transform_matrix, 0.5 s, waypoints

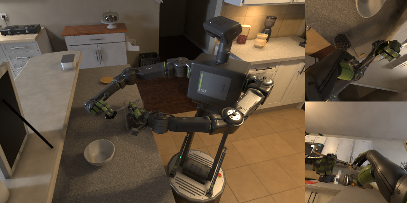R 541 -353 1159, 16 97 -18, 34 12 93, 29, tips 15 25 124, 24 70 125, 6 69 125, -10 41 59, -21 40 54. L 460 -291 1184, -39 -87 30, 15 26 96, 0, tips 16 -39 124, 24 -53 126, 7 -52 125, -10 -41 57, -22 -41 52. Camera 1005 161 1727, -69 -42 -60, -52 85 0
right matrix: -0.926 0.339 0.164 0.541 0.214 0.117 0.970 -0.353 0.310 0.933 -0.181 1.159; gripper: 0.029; thumb: 0.015 0.025 0.124; index: 0.024 0.070 0.125; middle: 0.006 0.069 0.125; ring: -0.010 0.041 0.059; little: -0.021 0.040 0.054
left matrix: 0.908 0.148 -0.392 0.460 -0.418 0.257 -0.872 -0.291 -0.028 0.955 0.295 1.184; gripper: 0.000; thumb: 0.016 -0.039 0.124; index: 0.024 -0.053 0.126; middle: 0.007 -0.052 0.125; ring: -0.010 -0.041 0.057; little: -0.022 -0.041 0.052

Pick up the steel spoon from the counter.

right matrix: -0.926 0.339 0.164 0.538 0.214 0.117 0.970 -0.369 0.310 0.933 -0.181 1.162; gripper: 0.035; thumb: 0.014 0.023 0.125; index: 0.024 0.073 0.126; middle: 0.007 0.072 0.125; ring: -0.010 0.040 0.065; little: -0.022 0.040 0.058
left matrix: 0.908 0.147 -0.392 0.460 -0.418 0.257 -0.871 -0.291 -0.027 0.955 0.295 1.184; thumb: 0.016 -0.047 0.121; index: 0.023 -0.046 0.124; middle: 0.006 -0.050 0.123; little: -0.021 -0.041 0.052
